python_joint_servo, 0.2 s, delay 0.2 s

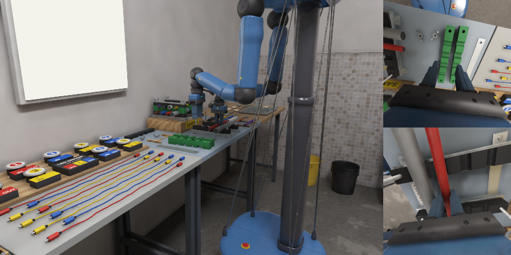R joints -11 -5 97 0 -92 101, 397 -157 56, 0 -1 -100, 100 0 0, 19. L joints -15 -4 115 0 -111 15, 389 134 160, 0 0 -100, 0 100 0, 42. Torso joints 805. Base. Camera -359 1423 456, 51 -83 -23, -86 -52 -1
right.servo_j([-0.187, -0.092, 1.702, -0.006, -1.608, 1.758])
right.gripper.move(0.019)
left.servo_j([-0.259, -0.074, 2.010, -0.002, -1.937, 0.258])
left.gripper.move(0.042)
torso.move(0.805)
base.move(0.000, 0.000, 0.000)

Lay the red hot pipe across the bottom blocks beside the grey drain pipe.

right.servo_j([-0.188, -0.090, 1.683, -0.006, -1.592, 1.759])
right.gripper.move(0.034)
